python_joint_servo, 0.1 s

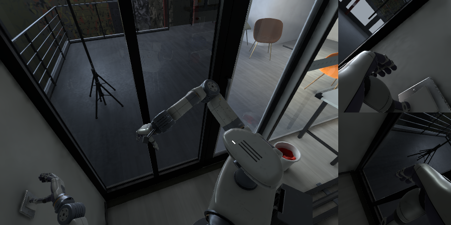R joints 124 20 -92 103 -94 87 -96, 499 8 1259, 0 0 -100, 100 0 0, 96, tips 15 -12 123, 21 106 124, 4 106 125, -13 107 122, -28 104 102. L joints 65 57 -57 83 13 -21 -29, 773 430 1215, 82 57 0, -57 82 0, 71, tips 17 -4 124, 21 -89 126, 4 -89 126, -12 -90 122, -27 -91 108. Torso joints 752. Base. Camera 103 370 1915, 43 -62 -66, -84 -54 -4
right.servo_j([2.156, 0.341, -1.609, 1.797, -1.640, 1.526, -1.683])
right.gripper.move(0.096)
right.move_thumb(0.015, -0.012, 0.123)
right.move_index(0.021, 0.106, 0.124)
right.move_middle(0.004, 0.106, 0.125)
right.move_ring(-0.013, 0.107, 0.122)
right.move_little(-0.028, 0.104, 0.102)
left.servo_j([1.139, 1.000, -0.996, 1.452, 0.226, -0.366, -0.504])
left.gripper.move(0.071)
left.move_thumb(0.017, -0.004, 0.124)
left.move_index(0.021, -0.089, 0.126)
left.move_middle(0.004, -0.089, 0.126)
left.move_ring(-0.012, -0.090, 0.122)
left.move_little(-0.027, -0.091, 0.108)
torso.move(0.752)
base.move(0.000, 0.000, 0.000)

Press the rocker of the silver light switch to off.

right.servo_j([2.152, 0.332, -1.612, 1.784, -1.642, 1.524, -1.688])
left.servo_j([1.154, 0.999, -1.018, 1.412, 0.252, -0.319, -0.523])
left.gripper.move(0.070)
left.move_thumb(0.015, -0.004, 0.125)
left.move_ring(-0.013, -0.090, 0.122)
left.move_little(-0.027, -0.092, 0.109)
